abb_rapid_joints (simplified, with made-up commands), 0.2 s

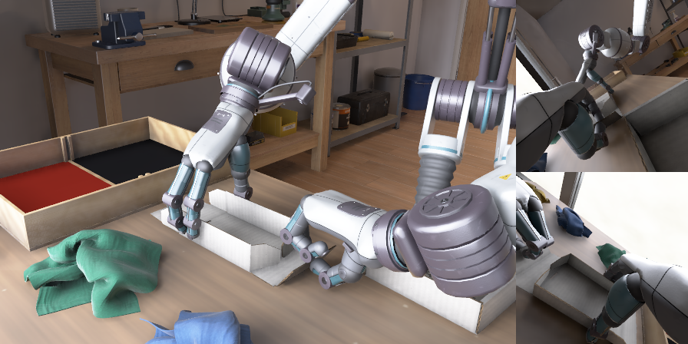R joints 22 38 -6 121 16 -82 41, 601 -371 33, 0 -1 -100, 95 -33 0, 99, tips 19 -5 154, 29 115 155, 5 114 155. L joints 95 12 -107 62 -18 54 74, 666 -199 19, -20 -45 -87, 35 80 -49, 0, tips 24 -48 133, 28 -67 136, 8 -54 91. Torso joints 482. Camera 1245 -22 401, -85 -37 -38, -40 92 0
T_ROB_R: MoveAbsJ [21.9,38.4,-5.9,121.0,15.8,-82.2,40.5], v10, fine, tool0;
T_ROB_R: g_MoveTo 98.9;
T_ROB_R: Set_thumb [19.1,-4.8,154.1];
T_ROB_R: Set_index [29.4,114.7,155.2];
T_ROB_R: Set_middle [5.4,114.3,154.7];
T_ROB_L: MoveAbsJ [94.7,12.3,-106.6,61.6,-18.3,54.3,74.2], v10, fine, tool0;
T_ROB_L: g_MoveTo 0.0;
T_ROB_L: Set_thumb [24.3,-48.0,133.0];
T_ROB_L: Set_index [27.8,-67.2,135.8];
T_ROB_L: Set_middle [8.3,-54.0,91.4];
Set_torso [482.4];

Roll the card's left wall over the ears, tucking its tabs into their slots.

T_ROB_R: MoveAbsJ [21.2,38.1,-6.1,120.7,14.7,-80.9,40.8], v20, fine, tool0;
T_ROB_R: g_MoveTo 84.0;
T_ROB_R: Set_thumb [21.3,12.3,156.8];
T_ROB_R: Set_index [29.7,104.5,155.9];
T_ROB_R: Set_middle [5.6,107.4,154.7];
T_ROB_L: MoveAbsJ [98.9,11.6,-110.1,65.0,-20.6,50.3,79.3], v100, fine, tool0;
T_ROB_L: Set_thumb [26.1,-57.4,128.3];
T_ROB_L: Set_index [29.6,-57.7,130.1];
T_ROB_L: Set_middle [8.3,-54.0,87.4];
